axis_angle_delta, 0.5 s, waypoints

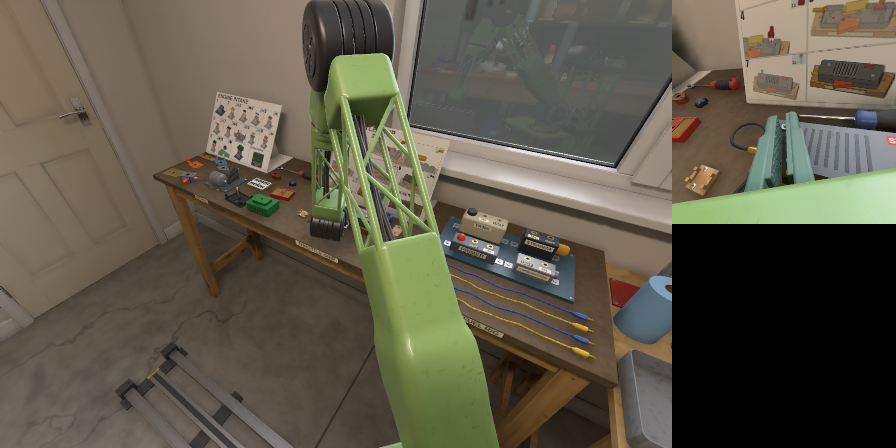R 890 -23 69, 89 -35 -28, -36 -93 2, 7. Head -12 38. Camera 25 177 652, 77 -16 -61, -21 -98 0

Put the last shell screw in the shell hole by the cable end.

position: 0.0 0.0 -0.3; rotation: 0.15 0.99 0.02 0.4; gripper: 1.6
head: -0.1 0.0
